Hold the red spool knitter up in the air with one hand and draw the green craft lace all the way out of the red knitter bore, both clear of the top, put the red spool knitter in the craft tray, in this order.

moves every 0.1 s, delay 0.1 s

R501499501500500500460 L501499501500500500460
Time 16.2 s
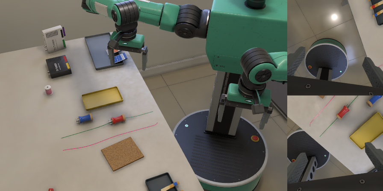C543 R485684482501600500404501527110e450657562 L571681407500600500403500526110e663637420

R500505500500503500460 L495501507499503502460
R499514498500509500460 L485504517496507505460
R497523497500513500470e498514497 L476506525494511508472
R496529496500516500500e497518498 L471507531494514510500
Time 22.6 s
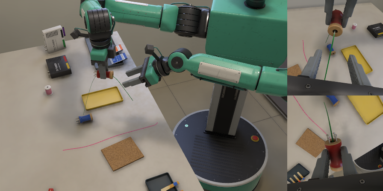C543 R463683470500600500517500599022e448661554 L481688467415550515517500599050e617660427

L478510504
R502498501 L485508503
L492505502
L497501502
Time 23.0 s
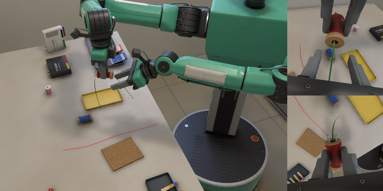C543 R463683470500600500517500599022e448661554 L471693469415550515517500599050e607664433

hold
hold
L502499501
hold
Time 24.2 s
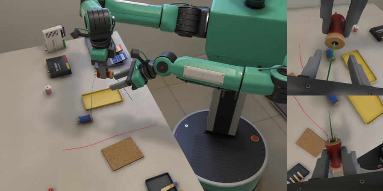C543 R463683470500600500517500599022e448661554 L471693468415550514517500599050e607664433

hold
hold
hold
hold
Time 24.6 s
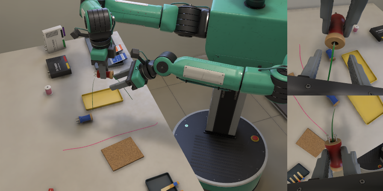C543 R463683470500600500517500599022e448661554 L471693468415550514517500599050e607664433

hold
hold
hold
hold
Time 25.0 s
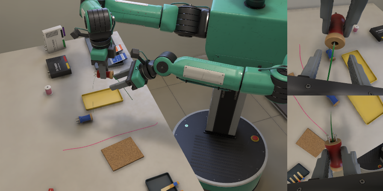C543 R463683470500600500517500599022e448661554 L471693468415550514517500599050e607664433

hold
hold
hold
hold
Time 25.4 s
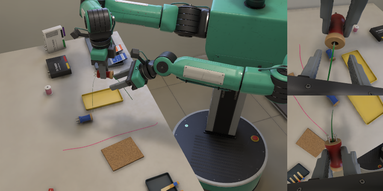C543 R463683470500600500517500599022e448661554 L471693468415550514517500599050e607664433

hold
L502499501500500500460
L502499501500500500460
L502499501500500501460
L501499501500500501473
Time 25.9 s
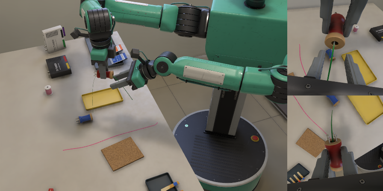C543 R463683470500600500517500599022e448661554 L471693469415550514517500599027e607664433

L501499501500500500500
hold
L503498501
L510495499
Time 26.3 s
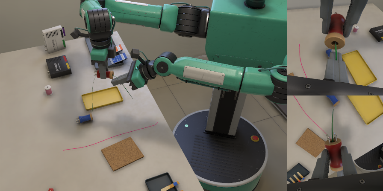C543 R463683470500600500517500599022e448661554 L471693469415550515517500599000e607664433

L518492498
L527489496
L534486496
L541484495
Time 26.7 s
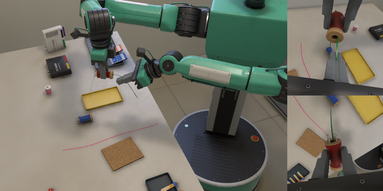C543 R463683470500600500517500599022e448661554 L477690467415550514517500599000e612662430

L546483494
L549483493
L550483493
L550484494
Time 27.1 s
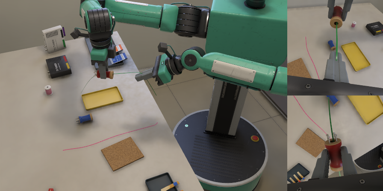C543 R463683470500600500517500599022e448661554 L495684464414550514516500599000e629657422

L549485494
L549486494
L550485493
L550485493
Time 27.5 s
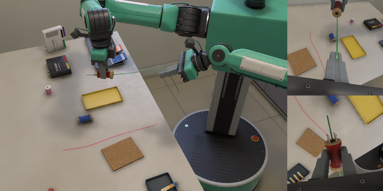C543 R463683470500600500517500599022e448661554 L516677461414550514516500599000e648654416

L549486493
L547486494
L544487495e545496502
L536489496
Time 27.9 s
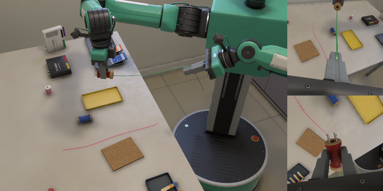C543 R464683470500600500517500599022e448661554 L536671458414550514516500599000e668652415

L526492497
L513495499
hold
hold
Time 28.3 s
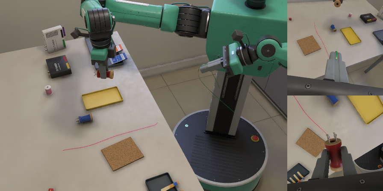C543 R464683470500600500517500599022e448661554 L547668456414550514516500599000e680651416

hold
hold
L502499500
hold
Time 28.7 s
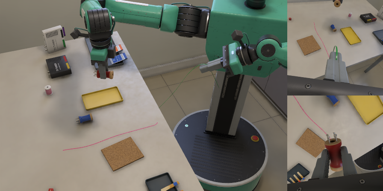C543 R463683470500600500517500599022e448661554 L547668456415550515517500599000e680651416

hold
hold
hold
hold
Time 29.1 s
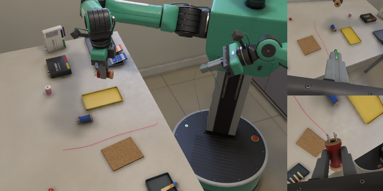C543 R463683470500600500517500599022e448661554 L547668456415550515517500599000e680651416

hold
hold
hold
hold
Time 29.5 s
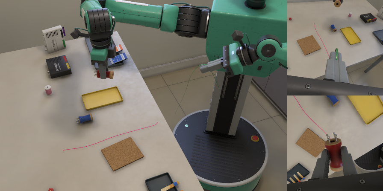C543 R463683470500600500517500599022e448661554 L547668456415550515517500599000e680651416

hold
hold
hold
hold
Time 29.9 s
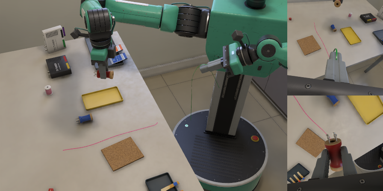C543 R463683470500600500517500599022e448661554 L547668456415550515517500599000e680651416

hold
hold
hold
hold
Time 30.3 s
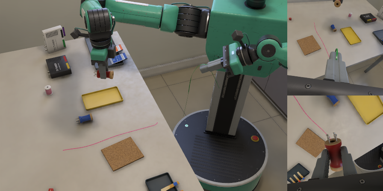C543 R463683470500600500517500599022e448661554 L547668456415550515517500599000e680651416

hold
hold
hold
hold
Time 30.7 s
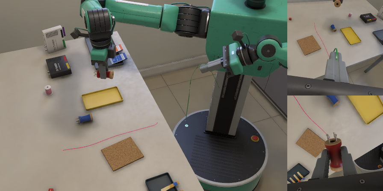C543 R463683470500600500517500599022e448661554 L547668456415550515517500599000e680651416

hold
hold
hold
hold
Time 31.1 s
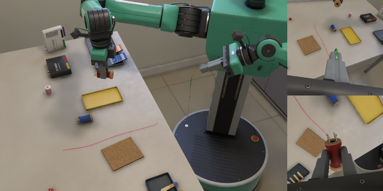C543 R463683470500600500517500599022e448661554 L547668456415550515517500599000e680651416

hold
hold
hold
hold
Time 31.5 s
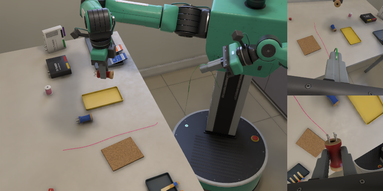C543 R463683470500600500517500599022e448661554 L547668456415550515517500599000e680651416

R500503506500498500500 L490501496500499500500
R498508511500496500500 L477502490500497500500
R495515518500495500500 L464503484500495499500
R494518523500493500500 L456504481500494499500
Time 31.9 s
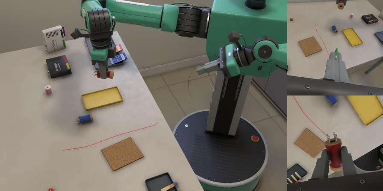C543 R463685472500600500514500599022e448663557 L542669454414550513515500599000e676651415

R494521526500491500500 L453504479499494499500e457497501
R493522527501491500500 L453504478499494499500e456497503
R493522529501491500500 L452503477500494500500e455498505
R494522529500491500500 L452503477500494500500e455501506
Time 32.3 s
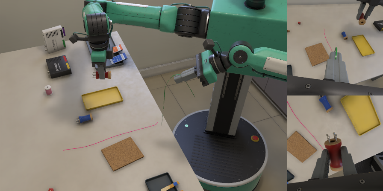C543 R460694482500600500502500600022e449672567 L522671445415552506507500600000e658650416

R494523528500491500500 L452504478499494500500
R493524527500491500500e510524527 L452504478499493499500
R494526526500490500500e511523525 L452504478500493499500
R495528524500490500500e512517527 L452504477500493500500
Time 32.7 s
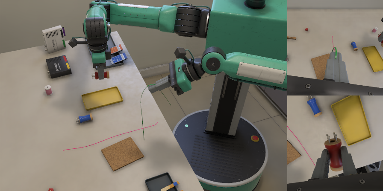C543 R457706495500600500487500599022e455684583 L499673434415553498497500600000e634651421

R495529522500491500500e513505527 L453504477500494500500
R496530520500491501500e513501525 L454507478500494499500
R496531517500491501500e512503522 L461518481500493498500
R497533515500491500500e511507518 L472531485500493496500
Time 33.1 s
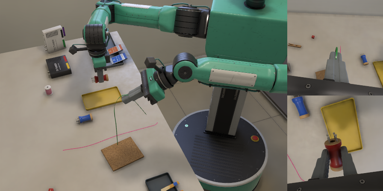C543 R454719504500600500473500596022e460687594 L478677425417555491489499599000e615655429

R498533511500493500500e509506514 L493541493501494493500
R499532509e508505512 L513548502502495490500
R500528506 L526549507503495489500
R501525504 L529549508503495489500
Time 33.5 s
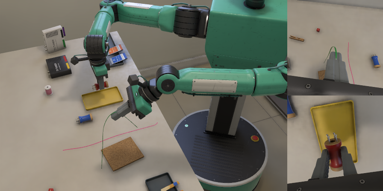C543 R453734508500600500466500594022e464689599 L477695423425564486481499598000e612659430

R500523503 L528550509503495488500
R500520502 L527550509503495488500
R501516501e500501501 L526549510503495488500
R502513501e500503500 L526550510503495488500
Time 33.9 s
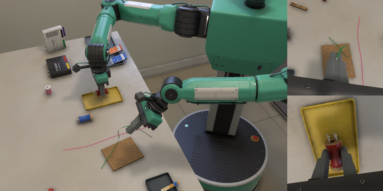C543 R453742509500600500466500594022e465688601 L487714426436575484474499597000e614662428

R501509500 L525549509503495488500
R501506500 L524546508503495489500
R501503501 L521540507502496491500
L517533506502498494500
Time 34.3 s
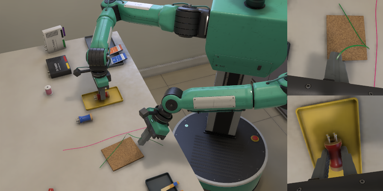C543 R453747509500600500466500594022e465689600 L497735429451585483467499594000e614667428

L512524505501499497500
L508516504
L504507502
hold
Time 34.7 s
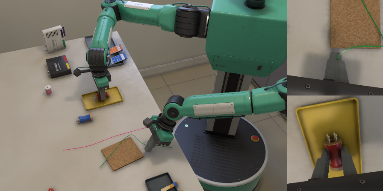C543 R453747509500600500466500594022e465689601 L502746431456588483465500594000e615671427

hold
hold
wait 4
R501501501500500500522 L500499501500500500530
hold
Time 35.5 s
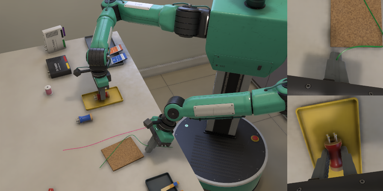C543 R453747509500600500466500594022e465689601 L502747431456588483465500594000e615672427

L501499501
hold
hold
hold
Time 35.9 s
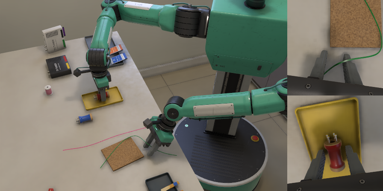C543 R453748509500600500466500594044e465689601 L502747431456588484465500594030e615672427

R502490500 L503491501
R502477500 L506478503
R501463501e499502498 L510464504
R501453501e497501494 L513455505
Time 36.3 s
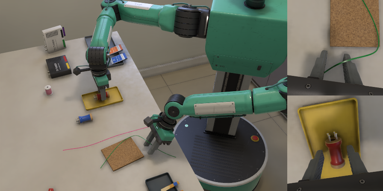C543 R453744509500600500466500594044e465689601 L503743432456588484465500594030e616669427

R501453501e496500494 L512456505
R501460500e494496491 L510463504
R501474500e495493493 L506475503
R501488500 L504488501
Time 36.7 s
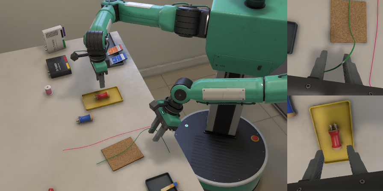C543 R453724509500600500466500594044e463688598 L508725434456588483465500594030e622657425

R501496501
L501500501
hold
hold
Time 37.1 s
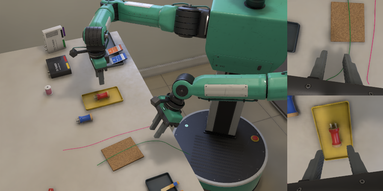C543 R453723509500600500466500594044e463688598 L508723434456588484465500594030e622657425

hold
hold
hold
hold
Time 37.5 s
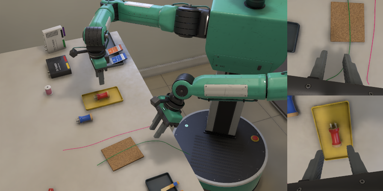C543 R453723509500600500466500594044e463688598 L508723434456588484465500594030e622657425

hold
hold
hold
hold
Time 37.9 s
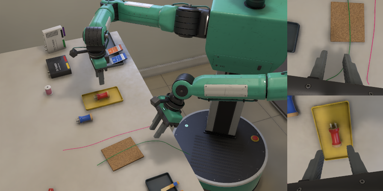C543 R453723509500600500466500594044e463688598 L508723434456588484465500594030e622657425

done
